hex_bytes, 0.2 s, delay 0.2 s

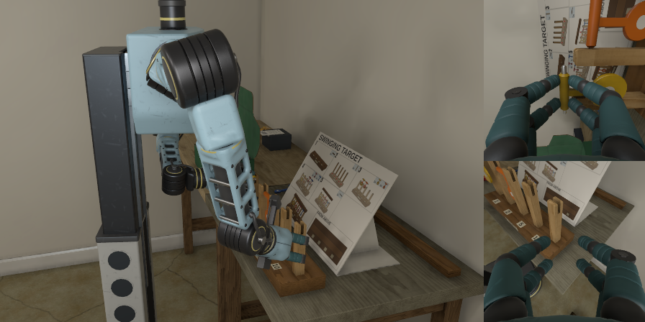R 100 499 851, 45 55 70, 87 -9 -49, 35, tips 19 -26 131, 19 26 131, -19 25 131, -19 -25 131. L 18 477 1228, 95 6 32, -6 100 -1, 8, tips 18 12 130, 19 -12 130, -19 -12 131, -19 13 131. Base. Camera 669, 0 33 94, 100 0 0

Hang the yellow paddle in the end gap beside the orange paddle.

800800800800800800AEE8008008008008008008008008008008008007F780180C800800800FFF800800800800800800800800800800800800800800800
